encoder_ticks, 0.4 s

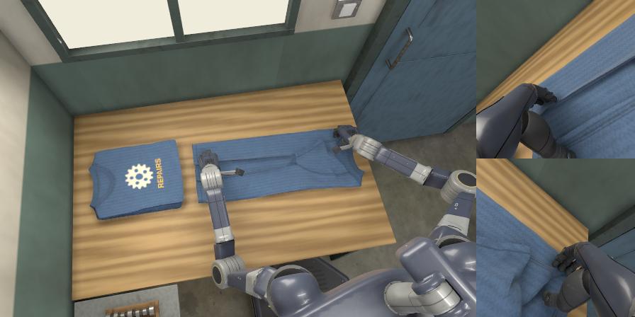R joints 40 71 -101 77 40 -49 58, 619 -187 18, 5 0 -100, 100 0 5, 45, tips 15 18 124, 21 79 125, 4 78 125, -12 78 122, -28 81 110. L joints 50 38 -46 77 29 -65 -4, 588 344 16, 2 0 -100, -100 0 -2, 96, tips 16 9 123, 21 -97 126, 5 -106 125, -13 -107 122, -28 -103 103. Torso joints 519. Base. Camera 83 357 1314, 38 -8 -92, -18 -98 2
2504,2859,901,2927,2498,1495,2704,45,15,18,124,21,79,125,4,78,125,-12,78,122,-28,81,110,2613,2478,1522,2921,2382,1308,2003,96,16,9,123,21,-97,126,5,-106,125,-13,-107,122,-28,-103,103,519,0,0,2048

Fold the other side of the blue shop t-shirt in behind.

2492,2859,905,2908,2506,1500,2695,82,15,-5,123,21,94,125,4,88,125,-12,88,122,-28,90,109,2611,2477,1520,2910,2384,1308,2001,93,16,8,123,21,-92,127,4,-106,126,-13,-107,122,-28,-104,102,519,0,0,2048
